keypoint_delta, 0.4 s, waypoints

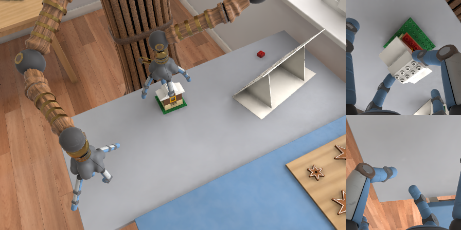R -400 1074 502, 0 100 0, 89 0 -46, 41, tips 0 -31 179, 144 0 159, 0 30 178, -146 0 158. L -132 1067 941, 0 100 0, -38 0 92, 57, tips 0 37 178, 115 0 177, -1 -39 176, -116 0 177. Base. Camera 1197, -8 81 59, 100 9 0

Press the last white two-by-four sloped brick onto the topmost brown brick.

R499500500501500499501499499i502500498m500500500r500500500 L500499500507499487496499515t500482493i500500500m501525490r500500500 B500500500
